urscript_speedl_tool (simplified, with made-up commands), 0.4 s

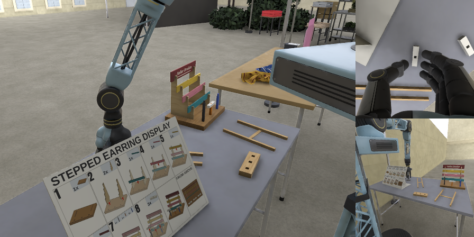R -209 601 820, -2 100 0, -99 -2 10, 29, tips 0 -27 175, 30 25 178, 0 25 178, -30 25 178. Base. Camera 662, 1 44 90, 100 -1 0

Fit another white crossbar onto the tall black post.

speedl(in_tool([0.006, 0.004, 0.017, -0.02, 0.00, 0.02]), a=5)
rq_move(205)
set_thumb([0.000, 0.000, 0.000])
set_index([0.000, 0.000, 0.000])
set_middle([0.000, 0.000, 0.000])
set_ring([0.000, 0.000, 0.000])
set_base([0.000, 0.000, 0.000])
